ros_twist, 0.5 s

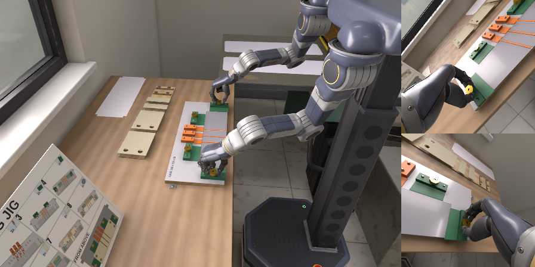R 418 -228 866, 0 1 -100, 95 -30 -1, 16, tips 15 31 124, 24 62 125, 6 63 125, -10 43 56, -22 42 51. L 418 228 866, -1 0 -100, -96 29 1, 16, tips 15 -31 124, 24 -61 126, 7 -64 126, -10 -43 56, -22 -42 51. Base. Camera 397 978 1578, 7 -80 -60, -100 -9 1

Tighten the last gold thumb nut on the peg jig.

right_twist: {linear: {x: 0.001, y: 0.000, z: 0.020}, angular: {x: 0.00, y: -0.01, z: 0.79}}
right_gripper: {position: 0.024}
right_thumb: {thumb_x: -0.002, thumb_y: -0.029, thumb_z: 0.007}
right_index: {index_x: 0.003, index_y: 0.017, index_z: 0.004}
right_middle: {middle_x: -0.001, middle_y: 0.016, middle_z: 0.005}
right_ring: {ring_x: 0.000, ring_y: 0.000, ring_z: 0.000}
right_little: {little_x: 0.000, little_y: 0.000, little_z: 0.000}
left_twist: {linear: {x: 0.000, y: -0.002, z: 0.021}, angular: {x: -0.01, y: -0.01, z: 0.80}}
left_gripper: {position: 0.026}
left_thumb: {thumb_x: -0.001, thumb_y: 0.030, thumb_z: 0.007}
left_index: {index_x: 0.001, index_y: -0.022, index_z: 0.005}
left_middle: {middle_x: 0.001, middle_y: -0.022, middle_z: 0.006}
left_ring: {ring_x: 0.000, ring_y: 0.000, ring_z: 0.000}
left_little: {little_x: 0.000, little_y: 0.000, little_z: 0.000}
cmd_vel: {linear: {x: 0.000, y: 0.000}, angular: {z: 0.000}}
